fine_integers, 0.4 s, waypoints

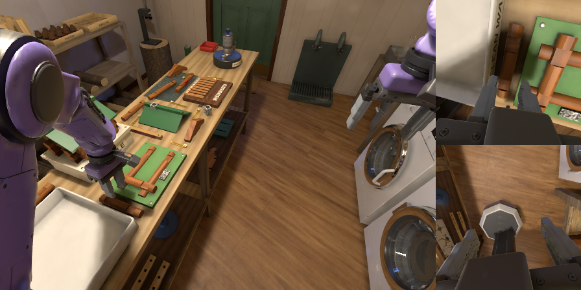R 480 -301 1208, 0 0 -100, -22 -97 0, 94. L 424 352 950, -17 5 -98, 95 -26 -18, 34. Base. Camera 130 7 1488, 68 7 -73, 10 -100 0
48025,-30082,120770,-31188,3514,23,9400,42375,35228,95016,-23822,-18112,1661,3366,0,0,0

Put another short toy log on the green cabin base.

48022,-30038,120780,-31193,3515,31,9400,41152,35765,87081,-23811,-18084,1720,3366,17,0,-3
